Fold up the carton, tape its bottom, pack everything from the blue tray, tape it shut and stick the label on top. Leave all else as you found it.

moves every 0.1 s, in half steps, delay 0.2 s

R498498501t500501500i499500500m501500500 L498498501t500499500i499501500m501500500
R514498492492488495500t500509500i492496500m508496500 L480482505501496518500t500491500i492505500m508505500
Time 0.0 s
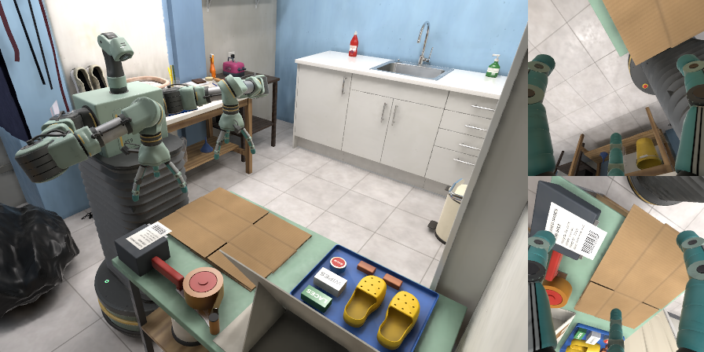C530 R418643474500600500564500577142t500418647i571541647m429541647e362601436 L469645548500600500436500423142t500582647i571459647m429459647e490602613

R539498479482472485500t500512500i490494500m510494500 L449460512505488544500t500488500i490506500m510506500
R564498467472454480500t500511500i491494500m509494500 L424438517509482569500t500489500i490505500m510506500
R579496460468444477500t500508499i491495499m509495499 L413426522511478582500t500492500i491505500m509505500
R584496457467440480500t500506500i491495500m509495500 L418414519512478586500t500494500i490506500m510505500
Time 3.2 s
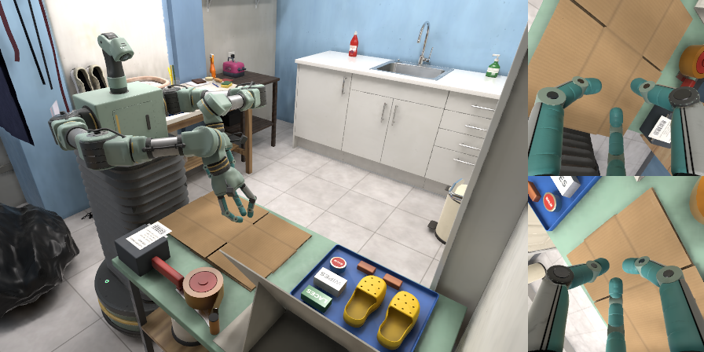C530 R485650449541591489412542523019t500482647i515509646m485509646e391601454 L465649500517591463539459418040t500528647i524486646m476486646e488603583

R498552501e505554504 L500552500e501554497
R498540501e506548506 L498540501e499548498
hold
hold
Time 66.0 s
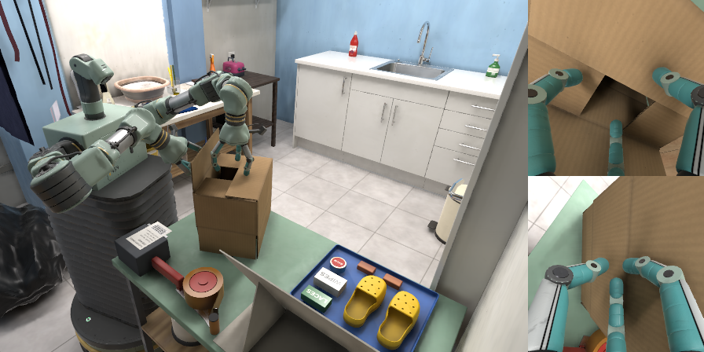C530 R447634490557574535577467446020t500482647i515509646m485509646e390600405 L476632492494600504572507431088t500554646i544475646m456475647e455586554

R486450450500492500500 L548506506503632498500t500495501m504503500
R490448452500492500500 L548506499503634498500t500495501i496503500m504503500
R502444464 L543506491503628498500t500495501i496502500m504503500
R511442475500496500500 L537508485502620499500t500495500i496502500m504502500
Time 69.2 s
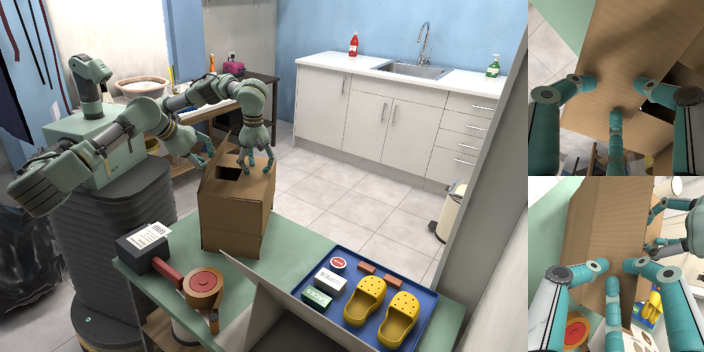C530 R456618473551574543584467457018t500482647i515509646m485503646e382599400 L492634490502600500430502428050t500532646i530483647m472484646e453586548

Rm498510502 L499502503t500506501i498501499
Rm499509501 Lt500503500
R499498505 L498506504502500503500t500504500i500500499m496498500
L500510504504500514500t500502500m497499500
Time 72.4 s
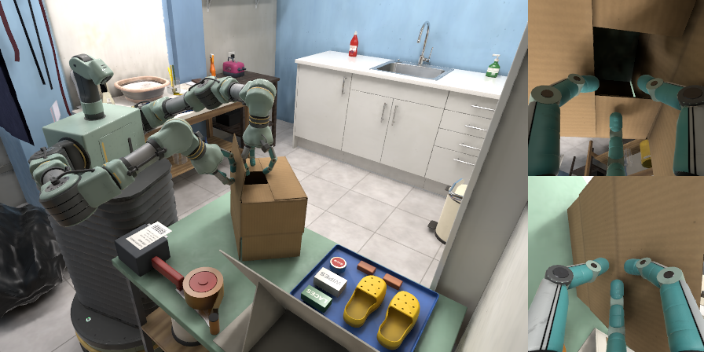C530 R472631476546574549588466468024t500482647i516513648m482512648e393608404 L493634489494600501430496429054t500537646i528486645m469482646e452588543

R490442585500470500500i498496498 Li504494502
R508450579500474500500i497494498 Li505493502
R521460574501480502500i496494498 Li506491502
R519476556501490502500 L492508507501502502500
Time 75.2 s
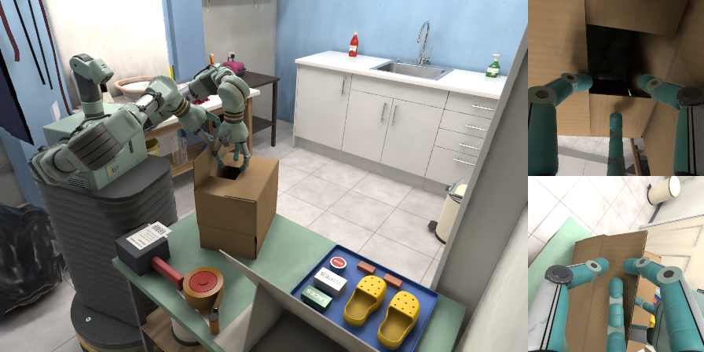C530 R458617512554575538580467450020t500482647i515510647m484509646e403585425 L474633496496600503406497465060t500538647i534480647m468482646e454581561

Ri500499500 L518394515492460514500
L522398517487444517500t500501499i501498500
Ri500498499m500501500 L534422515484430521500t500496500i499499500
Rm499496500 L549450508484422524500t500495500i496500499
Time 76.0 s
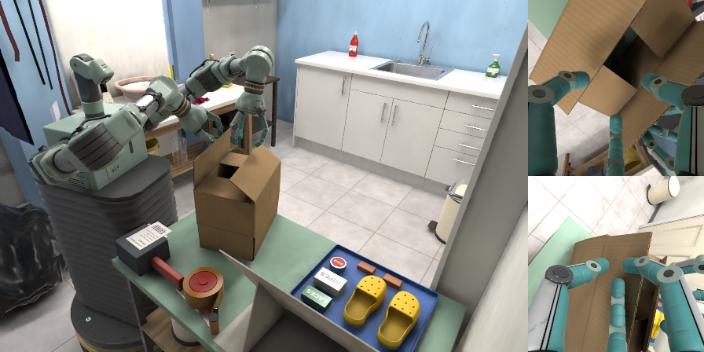C530 R459617512555575538580466451020t500482647i516509646m485511647e403586425 L485612498480596483444474422067t500541646i537479647m465480646e451577558

L565508487482418525500
L567522479481418523500
L569540471481418523500
L557542471485430518500
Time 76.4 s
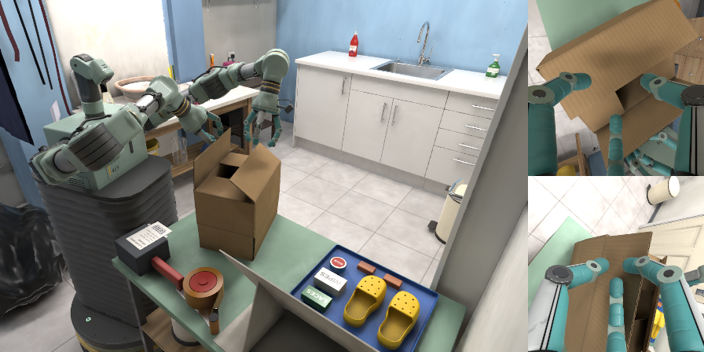C530 R459617512555575538580466451020t500482647i516509646m485509647e403586425 L496613496479591463490460409066t500541646i535480646m465480646e454584556

L535530481491456512500
L511510491496480505500
hold
L493498500
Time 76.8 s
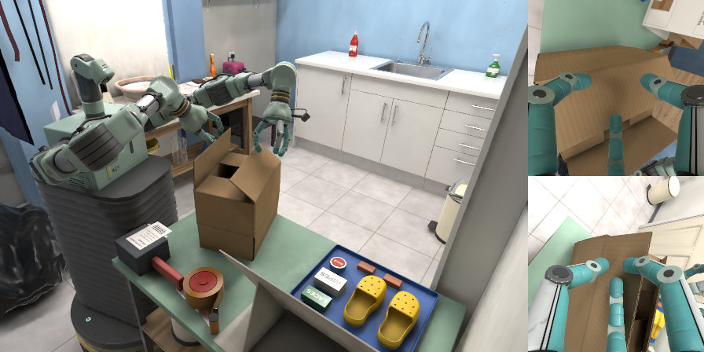C530 R459617512555575538580467451020t500482647i516509646m485509647e403586425 L506619491486585450526454415066t500541646i535479646m465480646e458591558

hold
hold
hold
L493500504
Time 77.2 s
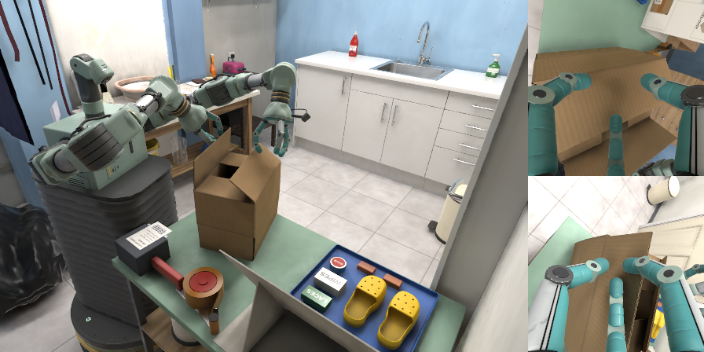C530 R459617512555574538580466451020t500482647i516509646m485509647e403585425 L506619491487585449527454415066t500541646i535479646m465480646e459591559

L491502505
hold
hold
hold
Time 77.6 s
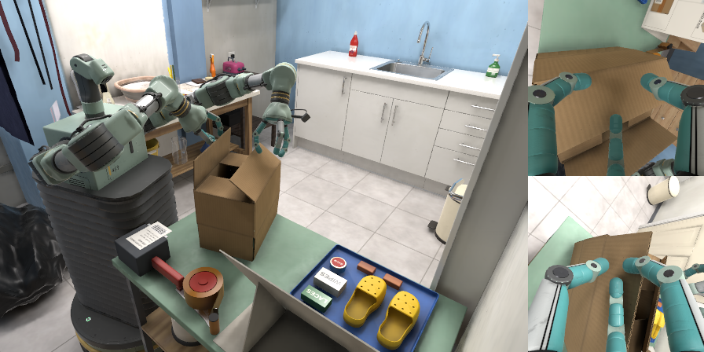C530 R459617512555575538580467451020t500482647i516509646m485509647e403586425 L506619491487585449527454415066t500541646i535479646m465480646e459591559

L499526498498504501500
L502550496494508501500
L502570496494508501500
R500500500500502500500 L502570499494506501500
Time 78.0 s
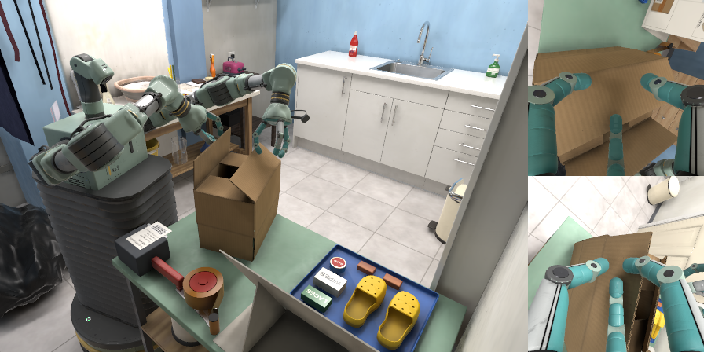C530 R459617512555574538580466451020t500482647i516509646m485509647e403585425 L506621491486585449526454415066t500541646i535479646m465480646e459592560

R502500496500506500500 L494560501
R502502492500510500500 L490548503
R504500491500510500500 L489530502
R505500492 Lm501496501
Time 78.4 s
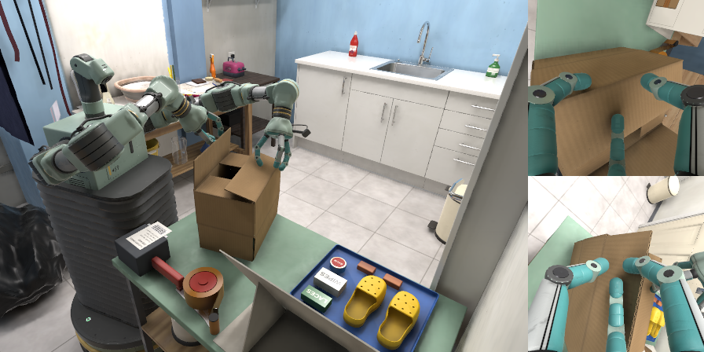C530 R459617512555575537579467449020t500482647i516509646m485509647e403585425 L507632491483583447524451416065t500541646i535479646m464483646e463599564

R512498493 Lm500494501
R520496490 Lm500493502
R528498488 Lm499492502
R534500487 Lm499491502
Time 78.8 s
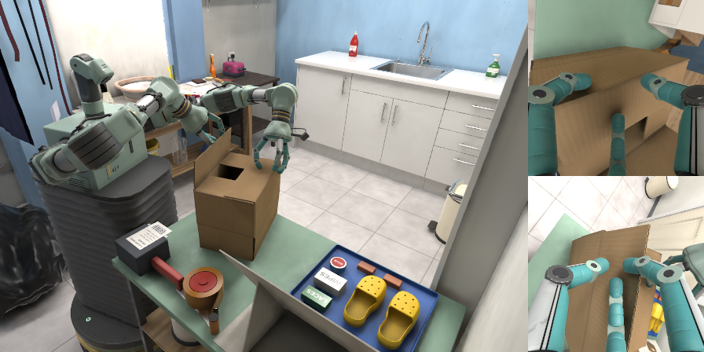C530 R461618511557575535577467446020t500482647i516509646m485508647e403585425 L506634491483583447524451416064t500541646i535479646m466484645e464601567

R537504487 Lm497490502
R538506486m500505501 Lm496488503
R538510486m499506501 Lm495487503
R537512487m498507502 Li498500500m494486503
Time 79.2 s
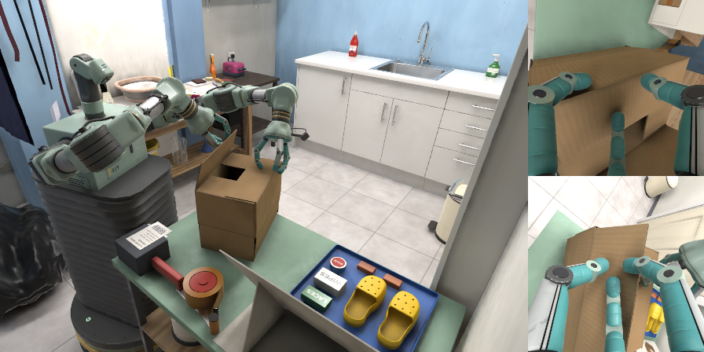C530 R466618508556575535578467446018t500482647i516509646m485504645e404587425 L506634491483583447524451416062t500541646i536480647m468485645e464601567

R528510493m497509503 Lm493485503
Li495499500m492484503
R507502500501500497500m496511504 L496506500502502499500m491483502
R503500501m495512504 Li494499499m490482502
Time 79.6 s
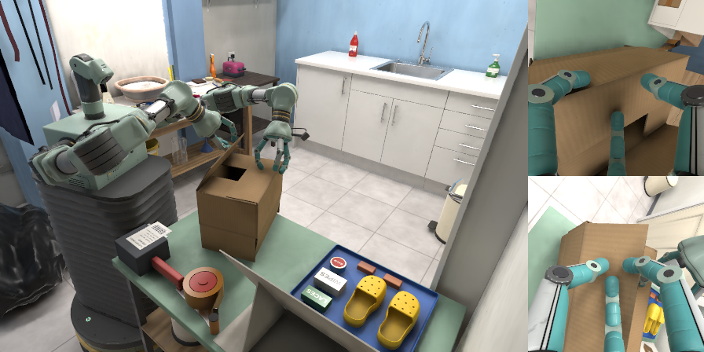C530 R471620507556575535578467446017t500482647i516509646m486502644e405589426 L506634491483583447524451416063t500541646i538480647m469485646e464601567

Rm495513504 Li494499499m490481502
Rm495514504 Li493499499m490481502
Rm495515504 Li493499499m490480501
Rm495516504 Li493499499m490480501
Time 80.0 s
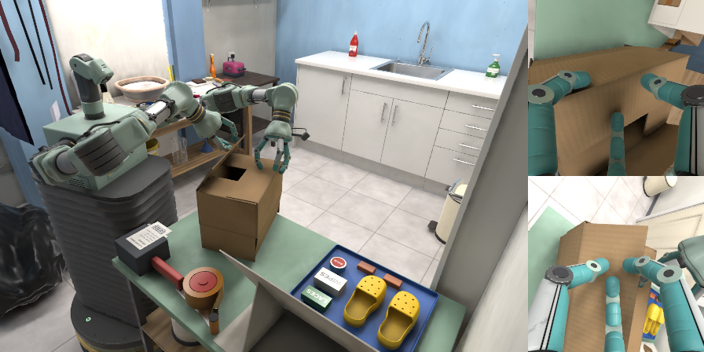C530 R471620507557574535577467446018t500482647i516509646m485503645e405589425 L506634491483583447523451416064t500541646i538480647m467483646e464601566

Rm495516504 Li493499499m490480501
Rm494514504 Li493500499m491480501
R507500491
R511500484m493510504 Lm492480501
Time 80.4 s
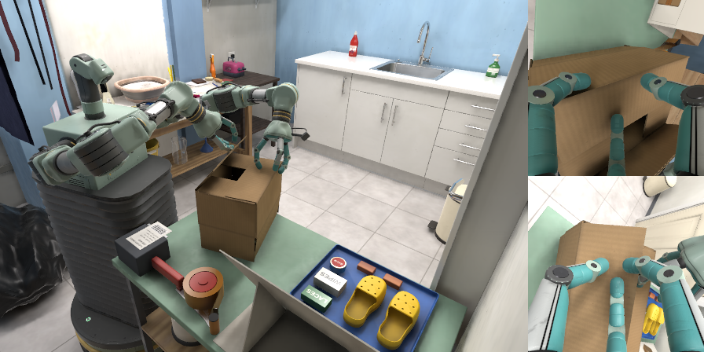C530 R471620507557574535577467446019t500482647i516509646m486510646e405589425 L506634491483583447524451416066t500541646i535479647m464481646e463601566

R522506478500498500500
R529516478 L496508500i495501499m494480501
R534528482
R533536485m493506502 Li497501499
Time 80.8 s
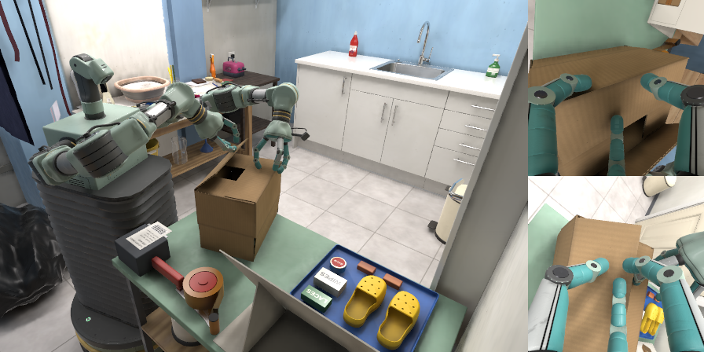C530 R473620505557574536578467447021t500482647i516509646m486514647e405590425 L506633491482583447524451416066t500541646i533479646m463480646e463601566

R529540490 Li497502499m495481501
R525542492m493505502 L500510500m496481501
R520542495 L502510499i498501500
R516540495m493503503 L505510497i499501500m497482501
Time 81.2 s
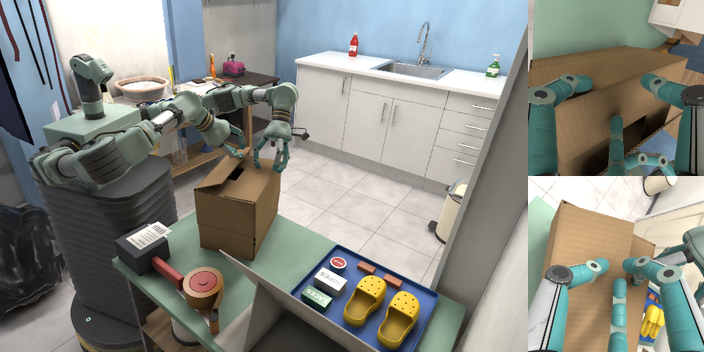C530 R478626502556574536578467447021t500482647i516509646m486514647e407594424 L506633491482583447524451416066t500541646i533480646m462479647e463601566

R509534495 Li501500501m498482501
R504528495m493502502 Li503500501m499483501
R500522496m495500501 Lm501484500
R498518497m497498500 Li502499500m502485500
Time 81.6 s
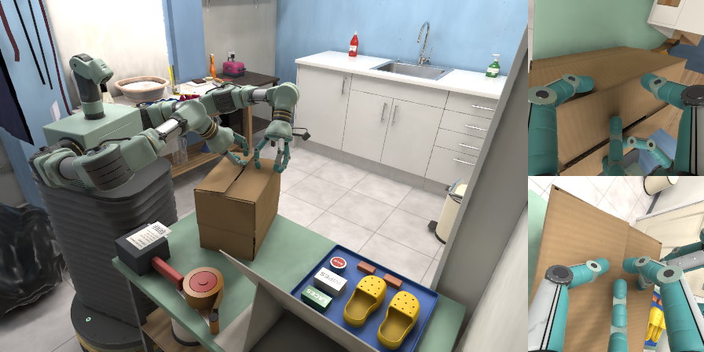C530 R481631502557574536578467447023t500482647i516509646m484516648e408598424 L507633491482583447524451416067t500541646i532480646m461477647e463601565

R499516498m498497500 Lm503485500
Rm498496500 Lm503486500
Rm499495500 L503512501i501500500m504486500
Rt500497502m499494500 L503512501m504487500
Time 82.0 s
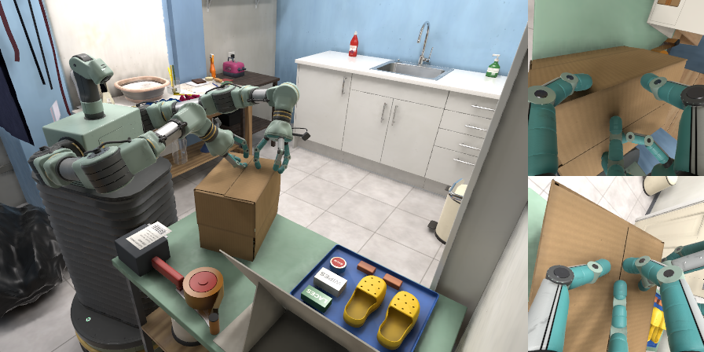C530 R481632502557574536578466447022t500484646i516509646m483517648e408599423 L506633491482583447524452416068t500541646i534480647m461477647e463601564

Rt500496502m499493500 Lm505487500
Rm499492499 Lm505488500
R498512497t500492502i502502500m496493499 L503510501t500503500i503498500m502486499
R473484490t500481502i509506500m486498499 L502498503t500512500i511494500m494481499
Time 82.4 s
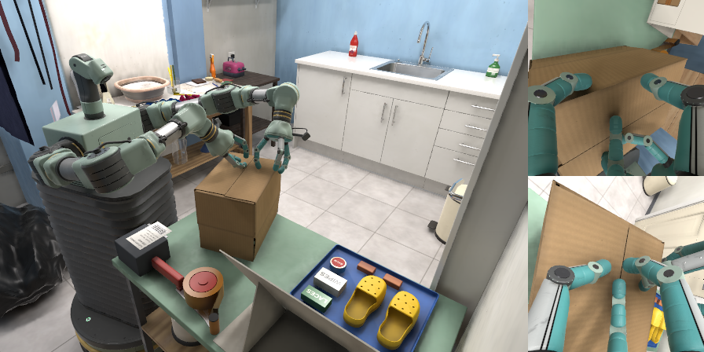C530 R481632502557573536578466447019t500485645i516509646m484513647e408600423 L506633491482583447524452416067t500541646i535480647m462478647e463601564

R443450483t500469501i516510500m476506499 L502482508t500517500i515491500m487477498
R414416481502506503500t500467501i515509500m474510500 L501466513m487478498
R397394487505512504500t500476499m478510500 L498454515t500507500m489483497
R390390495515526510500t500500499m484508500 L494448517
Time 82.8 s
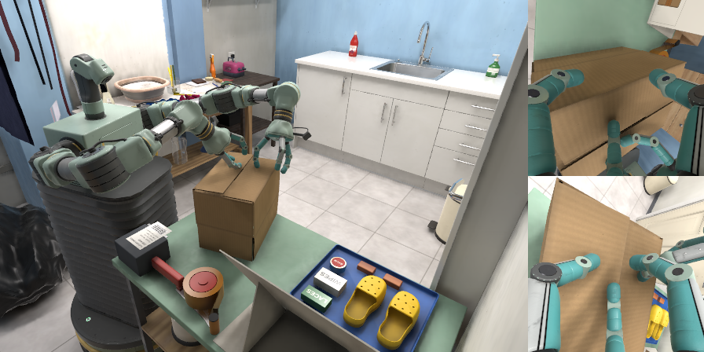C530 R477629499557574536578467446048t500463647i526515647m473512645e406598421 L507632491482583447524452416094t500554646i546474647m454466647e463600564

R388394499524542516500t500510500m491505500 L494448517m496497499
R396402494535562523500t500512501m506501501 L493452520m499501500
R405410482542578528500m511499501 L491456524m501504501
R426426465551590530500m511498501 L489456528m502506501
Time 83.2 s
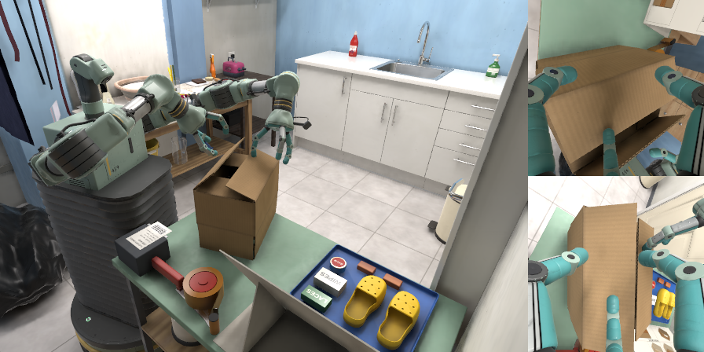C530 R459611498558574533569477432070t500458646i533519646m455521645e396586417 L507624494483583447523452416108t500558646i550471647m446456645e461596563

R444440452553596531500t500501500m507498500 L488458530m503508501
R468456442555596530500 L485458525m503510501
R486466434555596530500 L483460522499502498500m502509501
R503476426556596527500 L477464512500506496500
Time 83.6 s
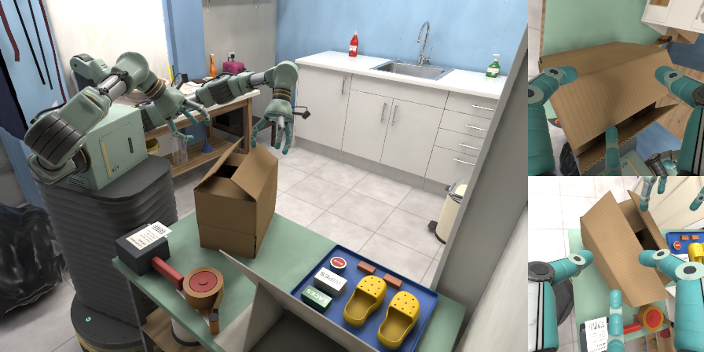C530 R447599492560576525528509404061t500462647i533519646m466519646e387577416 L506617498483583447523451416104t500558646i550471647m448463646e460592565

R513484420554598528500 L472468503499512491500
R521494413554598528500 L466472494498514489500
R526502408554598528500 L465472493497516488500
R532512402553598527500 L463472489496516489500
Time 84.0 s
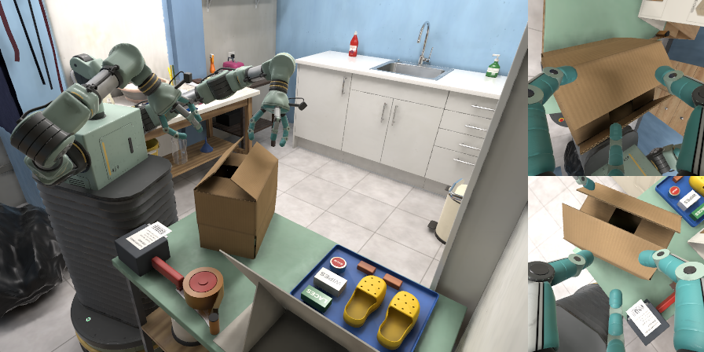C530 R448596479558580517471540413060t500462647i533519646m467519646e382576414 L503612499484584448518451415101t500558646i550471647m449470646e459588568

R535520398550600526500 L463474485495516487500
R536530392549600527500 L463476480490516487500
R535538386549600527500 L462476476486516488500
R534550382546600526500 L463476473481516488500
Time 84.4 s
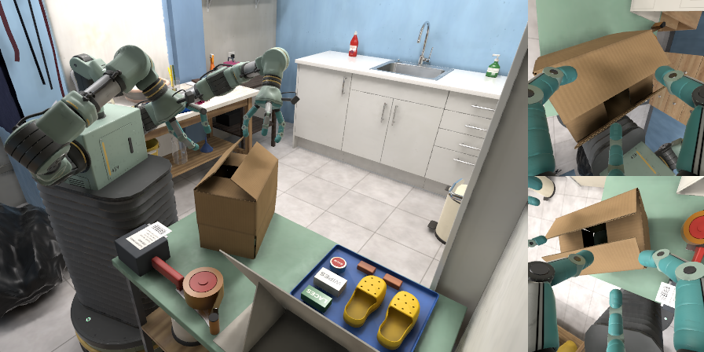C530 R453598463552585510425551458060t500462647i533519646m467519646e381579410 L498607497485584447507448415101t500558646i550471647m449471647e458585571

R530558378541600527500 L464478470479516489500
R524568376537600527500 L463480473478516490500
R518572378534598526500 L461484477477516493500
R512576379530594527500 L457486479476516495500
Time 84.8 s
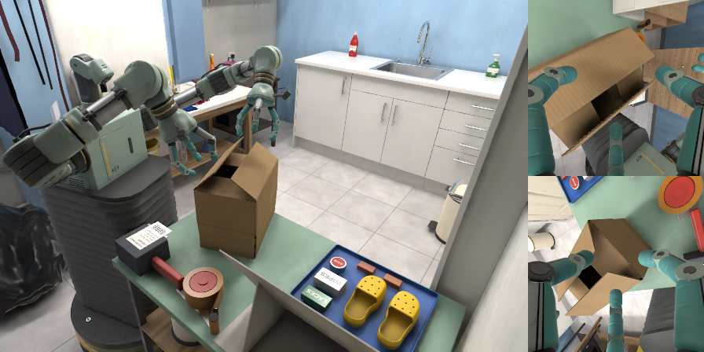C530 R459607443543590506411541520060t500462647i533519646m467519646e381585406 L492604492486579441495440420100t500558646i550471647m449471647e458586575

R506580380527592526500 L457488482476516498500
R498584383523588526500 L454488481474516499500
R490586385519586524500 L453490484472516500500
R482588387516584523500 L452492486473516502500
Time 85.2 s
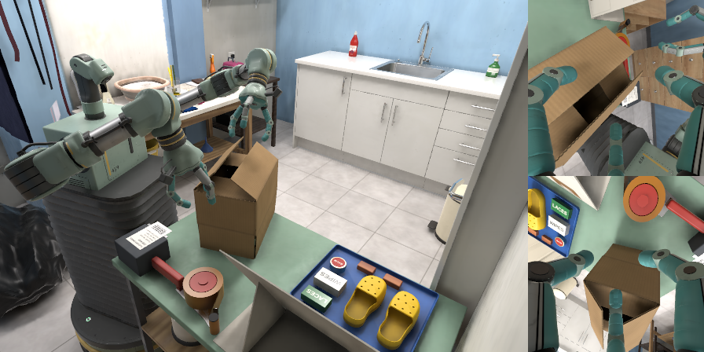C530 R461620422530595503432519570060t500462647i533519646m467519646e381591403 L485601488482571432486430430101t500558646i550471647m449471647e460589580

R477590390514582524500 L453496491475516505500
R468590391510582524500 L450498495476518507500
R459590396507578524500 L450500495476518507500
R453590398504578526500 L450500497477518509500
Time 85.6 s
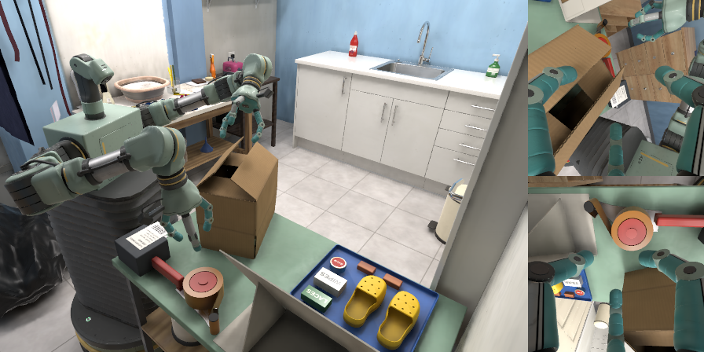C530 R458636403517599501471504596060t500462647i533519646m467519646e381598400 L478600485475560424481420443101t500558646i550471647m449471647e462596584

R449588402503574524500 L450500497477516509500
R461566426502556520500 L462500499484512507500
R477536460502532511500
L489498502
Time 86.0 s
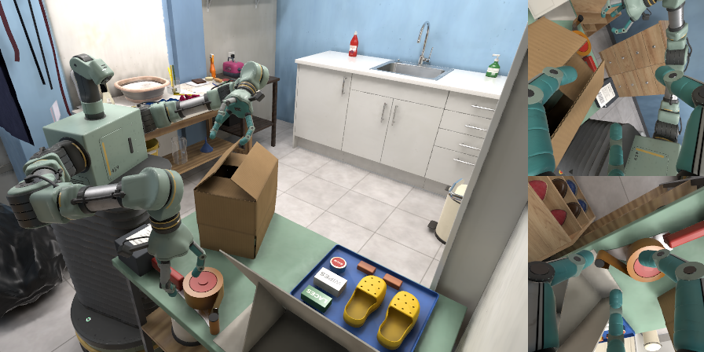C530 R451651385503600500515500599060t500462647i533519646m467519646e380605397 L470600484465549420480413455101t500558646i550471647m449471647e464604587

R497498502
R498496504
hold
hold
